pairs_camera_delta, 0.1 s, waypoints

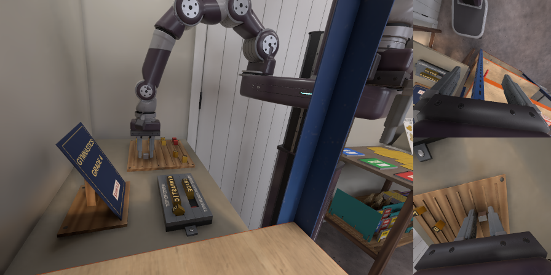R -220 58 673, -10 95 31, -95 0 -31, 28. L 254 -19 332, -11 95 30, 60 30 -74, 94. Base. Camera 1166, 11 -95 -30

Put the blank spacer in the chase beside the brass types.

R: position x=+0 y=+0 z=+0 rotation rx=+0.0 ry=-0.8 rz=-0.1 grip=-18 | L: position x=+0 y=+0 z=+0 rotation rx=+0.2 ry=+0.1 rz=-0.1 | base forward=+0 left=+0 turn_left=+0.0
